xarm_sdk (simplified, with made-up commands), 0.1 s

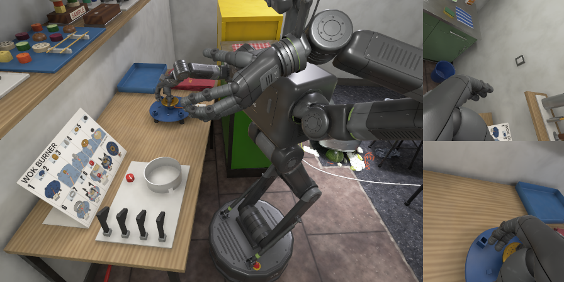R 295 -521 169, 18 9 -98, 43 -90 -1, 56, tips 15 7 124, 24 79 126, 6 77 125, -10 40 66, -22 40 59. L 379 216 684, 68 -72 -16, -63 -68 37, 96, tips 15 12 123, 21 -106 124, 4 -106 125, -13 -107 122, -28 -104 102. Base. Camera 527 593 901, -30 -67 -68, -91 42 -1
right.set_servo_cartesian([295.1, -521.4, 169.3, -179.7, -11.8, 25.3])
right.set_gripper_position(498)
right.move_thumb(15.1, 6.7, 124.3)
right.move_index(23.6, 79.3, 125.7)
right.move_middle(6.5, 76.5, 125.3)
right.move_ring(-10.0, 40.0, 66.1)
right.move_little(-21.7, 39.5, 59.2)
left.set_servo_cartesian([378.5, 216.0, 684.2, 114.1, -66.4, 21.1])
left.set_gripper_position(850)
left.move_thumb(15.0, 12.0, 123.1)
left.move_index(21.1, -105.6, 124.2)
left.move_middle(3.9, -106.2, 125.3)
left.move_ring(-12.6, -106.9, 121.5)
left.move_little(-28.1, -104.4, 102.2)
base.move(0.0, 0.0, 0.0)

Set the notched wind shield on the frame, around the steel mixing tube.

right.set_servo_cartesian([326.2, -471.5, 161.5, -179.4, -7.3, 30.3])
right.set_gripper_position(308)
right.move_thumb(15.1, 18.7, 124.3)
right.move_index(23.6, 67.3, 125.7)
right.move_middle(6.5, 64.5, 125.3)
right.move_ring(-10.1, 40.1, 66.2)
right.move_little(-21.5, 39.6, 59.2)
left.set_servo_cartesian([378.5, 216.1, 684.2, 114.1, -66.4, 21.0])
base.move(0.2, 0.0, 0.0)
